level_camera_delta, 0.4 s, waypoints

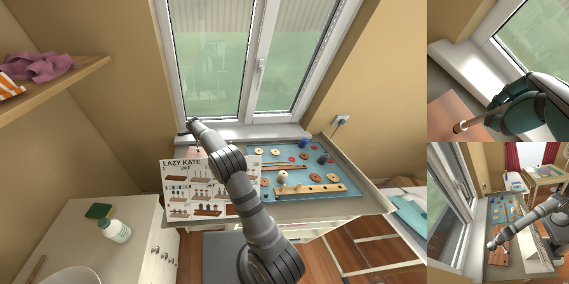R -97 576 620, 0 100 1, -1 -1 100, 3, tips 12 32 104, 18 48 105, 3 45 104. Base. Camera 716, 0 69 72, 100 0 0

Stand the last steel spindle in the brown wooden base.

R501512500499500500497t502506498i499494498m500500501 B500501500
